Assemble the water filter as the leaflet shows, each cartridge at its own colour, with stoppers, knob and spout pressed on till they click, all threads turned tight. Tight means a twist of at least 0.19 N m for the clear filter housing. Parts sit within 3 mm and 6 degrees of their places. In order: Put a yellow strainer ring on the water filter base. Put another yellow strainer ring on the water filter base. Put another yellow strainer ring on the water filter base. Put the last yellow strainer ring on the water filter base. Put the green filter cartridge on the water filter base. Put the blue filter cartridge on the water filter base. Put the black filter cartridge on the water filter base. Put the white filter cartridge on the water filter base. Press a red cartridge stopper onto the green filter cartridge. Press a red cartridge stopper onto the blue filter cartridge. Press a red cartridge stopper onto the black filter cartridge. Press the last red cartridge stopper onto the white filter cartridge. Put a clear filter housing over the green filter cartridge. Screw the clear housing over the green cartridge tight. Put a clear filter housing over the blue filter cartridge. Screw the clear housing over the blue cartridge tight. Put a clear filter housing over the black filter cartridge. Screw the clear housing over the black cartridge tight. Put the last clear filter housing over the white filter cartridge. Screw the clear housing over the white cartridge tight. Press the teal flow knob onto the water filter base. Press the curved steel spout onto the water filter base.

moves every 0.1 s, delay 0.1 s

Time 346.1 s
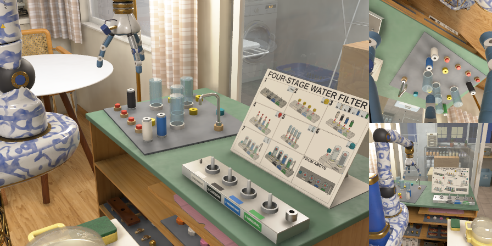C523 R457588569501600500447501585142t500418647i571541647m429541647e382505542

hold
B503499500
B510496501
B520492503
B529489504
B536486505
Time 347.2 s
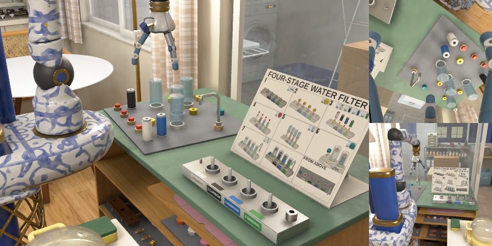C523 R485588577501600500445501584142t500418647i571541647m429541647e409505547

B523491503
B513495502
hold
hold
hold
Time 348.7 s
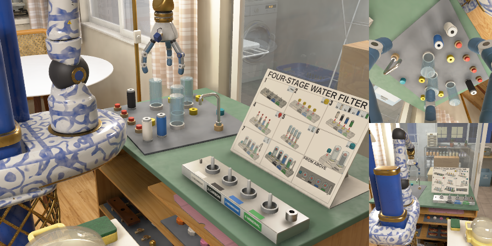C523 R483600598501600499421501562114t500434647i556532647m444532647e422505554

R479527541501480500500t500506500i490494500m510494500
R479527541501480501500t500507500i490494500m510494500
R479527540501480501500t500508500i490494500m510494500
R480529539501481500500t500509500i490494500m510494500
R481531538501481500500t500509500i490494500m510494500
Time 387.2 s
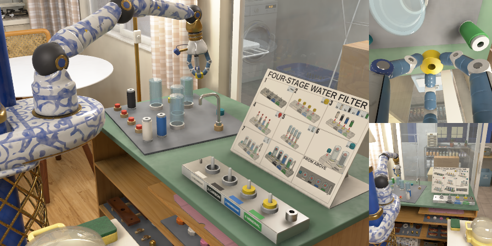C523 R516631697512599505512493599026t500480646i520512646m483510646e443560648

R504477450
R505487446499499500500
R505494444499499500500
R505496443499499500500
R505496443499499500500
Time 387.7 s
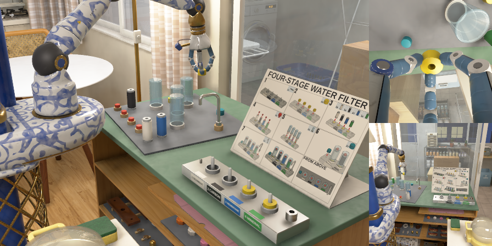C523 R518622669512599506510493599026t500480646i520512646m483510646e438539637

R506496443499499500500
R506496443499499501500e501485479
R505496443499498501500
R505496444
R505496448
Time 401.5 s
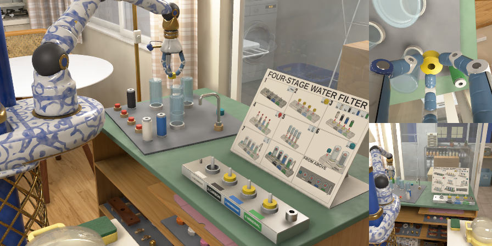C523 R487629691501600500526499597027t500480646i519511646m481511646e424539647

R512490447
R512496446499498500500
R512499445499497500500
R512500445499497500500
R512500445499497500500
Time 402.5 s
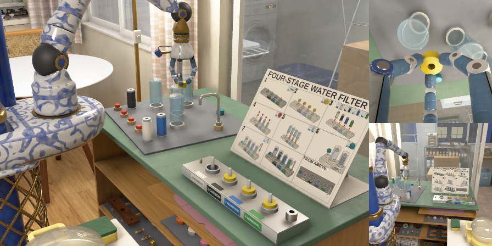C523 R498624634500600501516499599027t500480646i519511646m481511646e428521622

R512499446499497500500
R512500446
R511500446500498500500
R511499446500497500500e513502484
R512499446499497500500
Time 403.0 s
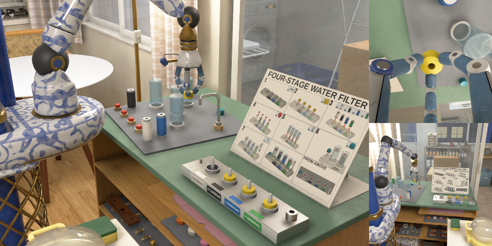C523 R504623608500600501512499599027t500480646i520510646m482511646e434520611

R512500446499497500500
R512500446
R512499446500498499500
R512499446500497499500
R512500446499497499500
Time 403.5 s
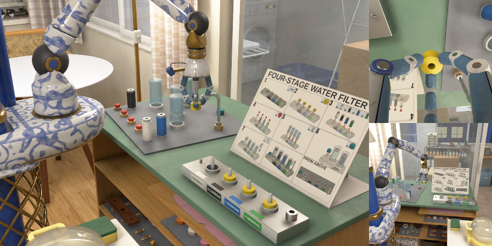C523 R510623576500600501507499600027t500480646i520510646m482511646e442522601

R512500446499497500500e520512479
R512501446499497500500e521515478
R512503446500498499500e520516474
R512509448500498499500
R511516451499497499500
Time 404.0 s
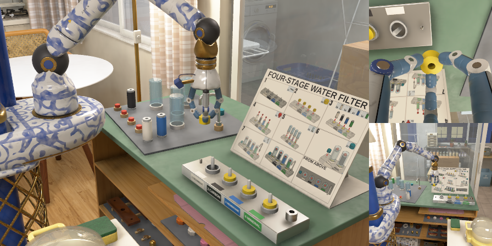C523 R516624547500600501501499600027t500480646i520510646m482511646e453529588

R508525463i483492492m514492493
R505531476500498499500
R503531488
R502526496
R500514500
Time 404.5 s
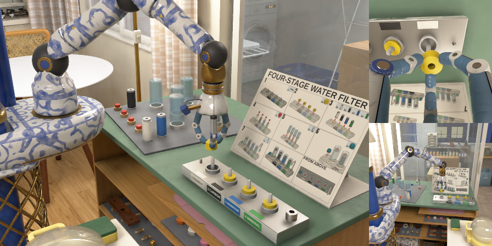C523 R519637530500600501497499600027t500480646i520511646m482511646e462540576

hold
R500500500
hold
hold
hold
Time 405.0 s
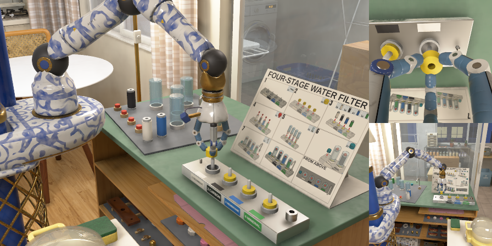C523 R519641530500600500497500600027t500480646i520511646m482511646e462542575

R502502500499500501500
R504506500
R503510501
R501513500499500500500
R500518500
R500521500e507511501
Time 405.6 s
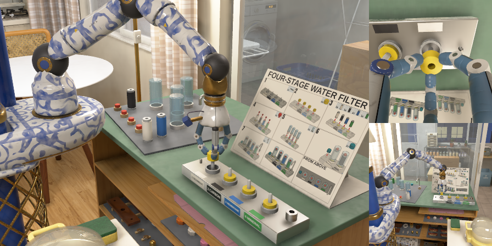C523 R520645530499600499497501600027t500480646i520511646m482511646e464544575

R500519500
R500515500
R499508500
hold
R500501500
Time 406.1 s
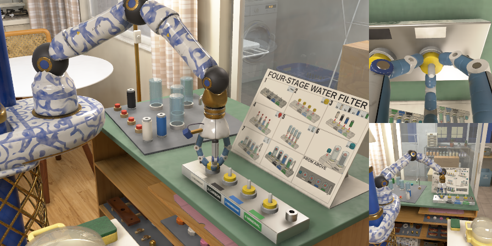C523 R520653530499600499497501600027t500480646i519511646m482511646e467549575

hold
Rt500508496i488493494m511494495
Rt500503499i496497499m504498499
Rt500499500i501500500m499500500
Rt500499500i501501500m499501500
Rt500499500i501501500m498501500
Rt500498500i502502500m498501500
Rt500494500i506504501m495503500
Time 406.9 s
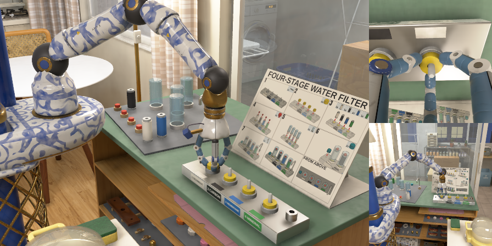C523 R520653530499600499497501600030t500477646i520511646m479511646e467549575

Rt500490500i510506501m493505500
Rt500492500i511507501
Ri506504500
Ri501501500
Ri498499500
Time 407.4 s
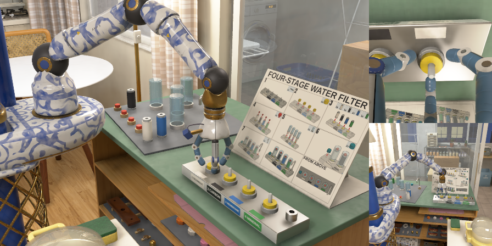C523 R520653530499600499497501600050t500468646i530517647m473516646e467549575

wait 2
R500499500
R500497500
R500493500500499500500
R500483500501497500500
R500472500501496499500
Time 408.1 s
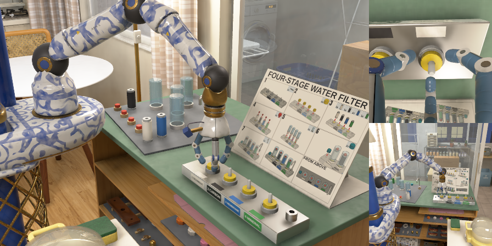C523 R520651530499600499496501600049t500467646i528516646m472517646e467548575

R499461501501494499500
R499454504501492499500
R499451512501492499500e483476509
R498453521501492499500e482476515
R497462534501491499500
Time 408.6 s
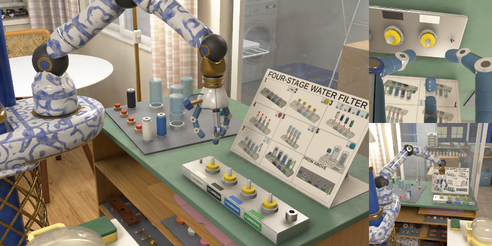C523 R520629533502600500484500599049t500467646i528516646m472517646e459537577

R495474544501491500500
R494486551501491500500
R494495554501491499500
R495500555502491499500
R495502555502491499500
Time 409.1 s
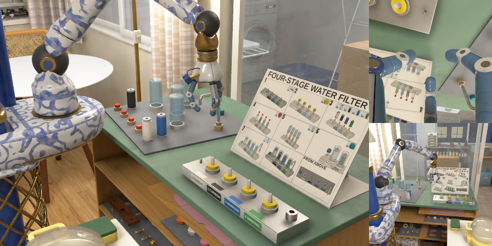C523 R518619558504600502468499595049t500467646i528516646m472517646e449525588

R494502554501491499500
R494501554501491499500e487493520
R494501554501491499500e488495520
R494502554501492499500
R494502554501492498500
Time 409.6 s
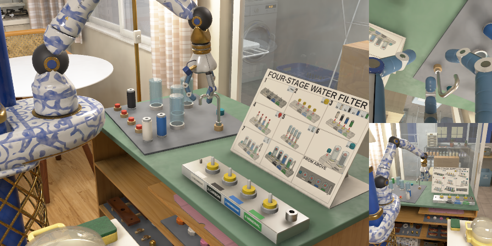C523 R515620587506600505452499588049t500467646i528516646m472517646e441521598

R494502554501491498500
R494502554501491499500
R494502555501491499500
R495501554501491498500
R494501554501491498500e494503519
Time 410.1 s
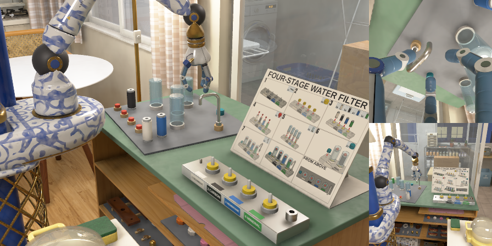C523 R513621616508599507439500579049t500467646i528516646m472517646e437520606

R494502554501491498500
R494502554501491498500
R494502554501491498500
R495501554501492498500
R495502554501492498500
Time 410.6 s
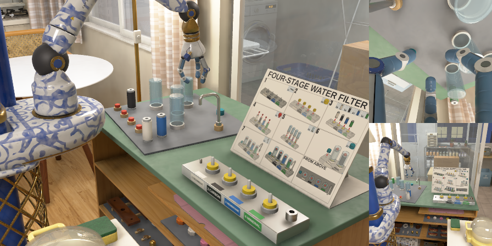C523 R511622645510599509427502568049t500467646i528516646m472517646e435523616

R495502554501491497500
R494502554501491497500e498513524
R494502554501491498500
R494502554501491498500
R494502554501491497500
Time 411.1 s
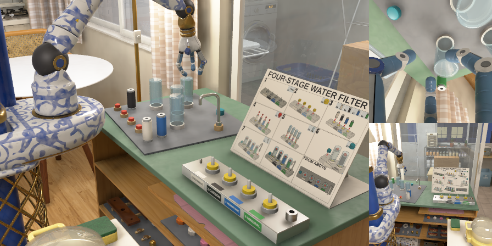C523 R508623675512599511417504555049t500467646i528516646m472517646e435529629

R494501554501492497500
R495502554500492497500
R495505554500491497500
R495508552501491497500
R495513546501492498500
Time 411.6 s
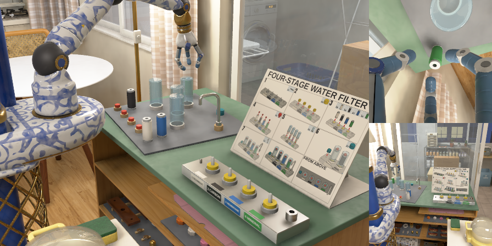C523 R506625701515598512410508543049t500467646i528516646m472517646e437543641

R496517537501493498500
R498521524501495498500
R499520513501496498500
R500513505
hold
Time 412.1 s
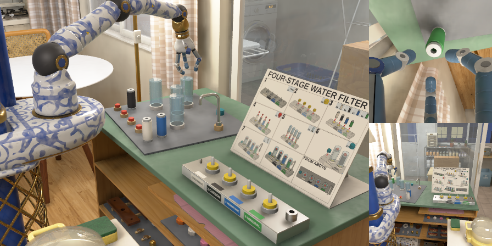C523 R504634718516598514406511532049t500467646i528516646m472517646e440559650

hold
hold
R501514498
R501529497
R501532498501500500500e499509504
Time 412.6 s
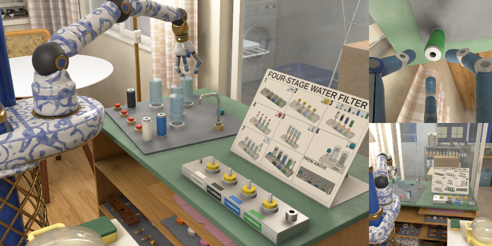C523 R504639718517598515406511532049t500467646i528516646m472517646e440559650

R500525499
R500513499
hold
R500500500
hold
Rt500502500i498499500m501499500
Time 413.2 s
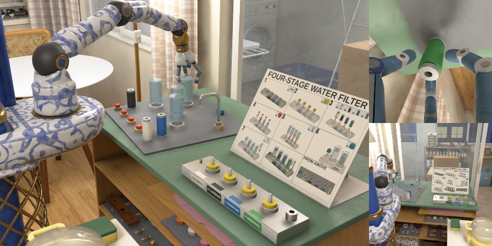C523 R505648717517597516406511532049t500467646i528516646m472517646e440563651

R500501500t500505500i496498500m503498500
R499502500
Rt500504500i496498500m503498500
Rt500504500i496498500m503498500
Rt500504500i496498500m503498500
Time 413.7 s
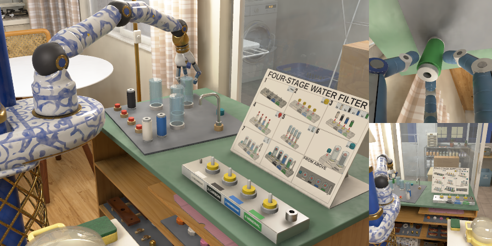C523 R504648717517597516406511532040t500473646i524514646m475515646e440563651

Rt500504500i496498500m503498500
Rt500504500i496497500m503498500
Rt500505500i496497500m503498500
Rt500499500i500499500m504498500
R500497500t500503499i496497498m504498499
R500486500500502500500t500509496i488493494m511494495
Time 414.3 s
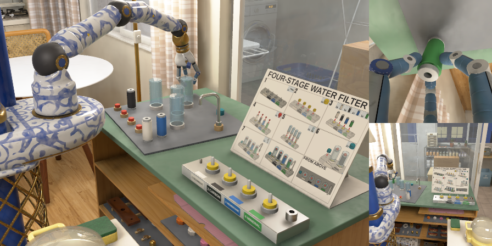C523 R504648717517597516406511532032t500477647i520512647m479512647e440563651

R500471500500505500500t500515494i482491491m515491492
R500458500499508501500t500511495i487493494m511493494
R500451498499510502500t500511495i487492493m512492494
R501448492499511502500t500512494i485490492m514491493
R501448483499512502500t500514494i483489491m516490492
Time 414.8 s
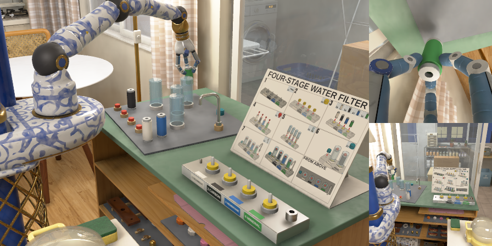C523 R504632717517598513410510542028t500478646i518512646m480512646e439558650

R502455470499513502500m517490491
R504466458500513502500i483488491
R505478450499513502500
R505488446499513502500e488466478
R505495444499513502500
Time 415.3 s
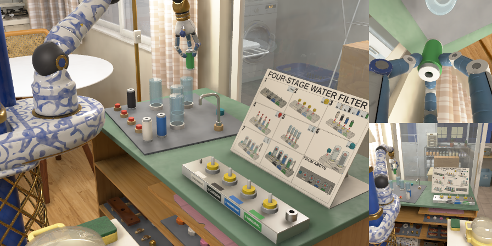C523 R506612700517598509421507561028t500478646i518511646m480511646e435540641

R505496443499513502500
R506497442498513501500
R505498443498513501500
R505498444498513501500
R505497448499512501500
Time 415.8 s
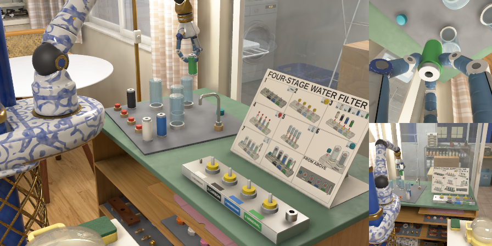C523 R508610670516599505438506578028t500478646i518511646m481511645e430526629

R503498467499507501500
R501499487
Rm515490492
R500500501
hold
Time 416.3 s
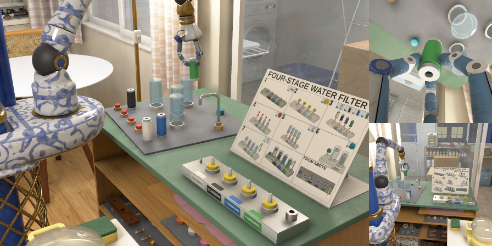C523 R509610655515599502447506584028t500478646i518511646m480511645e429522623

hold
hold
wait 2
R502499478500506500500
R504498455499511500500e496491488
R505497443499513500500e496490485
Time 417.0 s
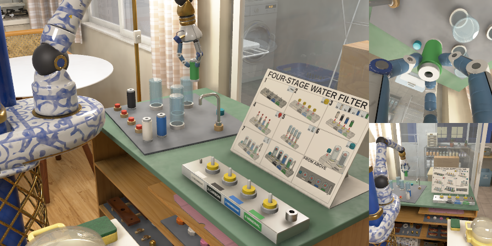C523 R509610650515599501451507587028t500478646i518511646m480511645e428521622

R505497444499513501500e498492484
R506497444499513501500t500515493i484488491
R506498444499512500500
R505498444499513500500
R505497444499513500500
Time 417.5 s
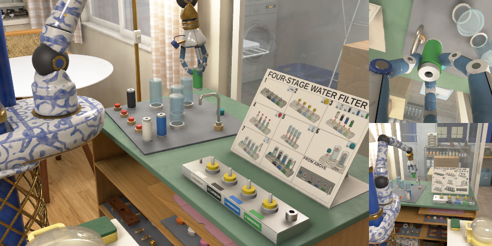C523 R512609619515599497473507596028t500478646i518511646m480511645e427517613

R505497444499513500500
R505498445499513499500
R505498445498513499500
R506497445498512499500e509502492
R506497445499512499500e511504492
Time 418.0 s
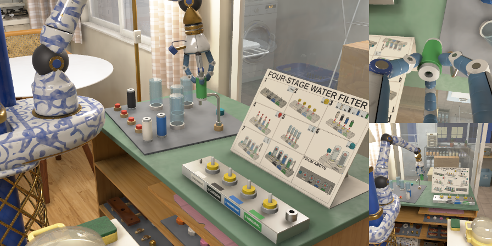C523 R514608589514599492497509600028t500478646i518511646m480511645e430516605

R506498445499513499500
R505498444499513499500
R505497444498513499500
R505498444498513499500
R506499445498513498500i484487490m515489492
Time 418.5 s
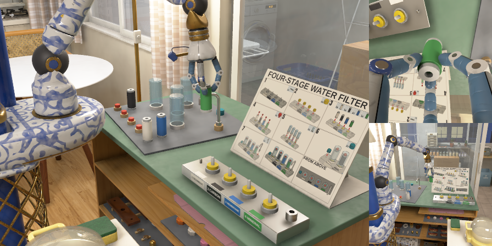C523 R516607560513598487520510597028t500478646i518511646m480511645e437518599

R505504446499512498500
R505509448499512498500
R504518456499511498500e522515489
R503526468498510498500e520516493
R502527482498508498500e515513496
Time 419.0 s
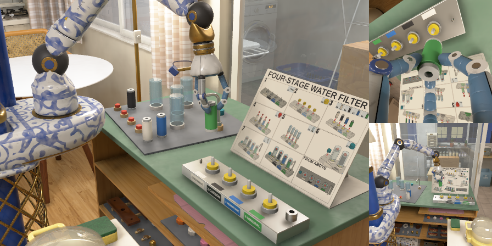C523 R518612533512598483541511591028t500478646i518511646m480511645e447525590

R501523491499506498500e510509499
R500514498499504499500
hold
R500500501500500500500
hold
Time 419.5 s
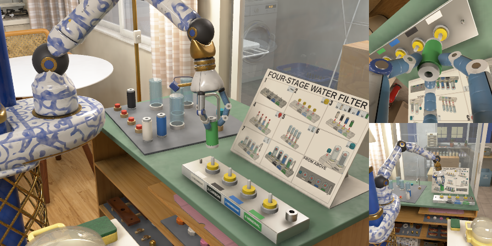C523 R518621530512597480548512587028t500478646i518511646m480511645e453529590

R500499500
hold
B500496500
B500487500
B500478500
Ri485487491m515490492 B501469500
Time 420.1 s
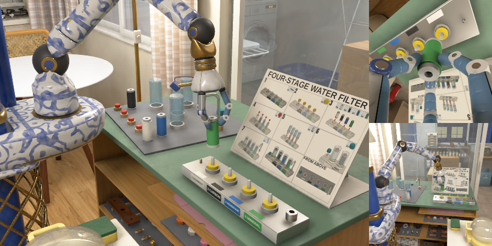C523 R519620529512597481548511587028t500478646i518511646m480511645e454529587

B501462500
B501456500
B501451499
B501448499
B501447500
